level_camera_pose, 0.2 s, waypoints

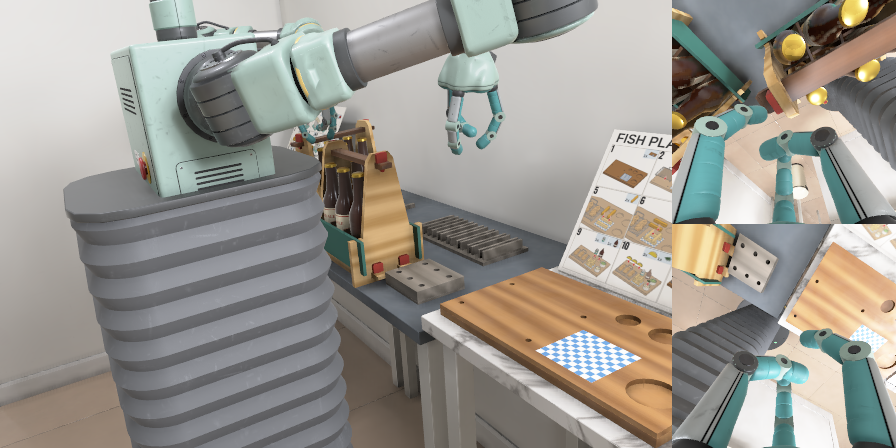R 196 186 932, -7 98 16, 43 18 -89, 33, tips 0 17 120, 24 14 147, -24 14 147. L -58 228 1397, 3 100 -3, 44 -4 -90, 33, tips 0 -17 119, 25 -14 147, -25 -14 146. Base. Camera 538, -4 31 95, 99 11 0
R549546483493598516543518411033t500500500i500500500m500500500 L486557599503600497544496410033t500500500i500500500m500500500 B500500500

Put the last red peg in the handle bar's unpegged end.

R549546483493598517543518411033t500500501i499500500 L482549607503600497544496410033t500500501
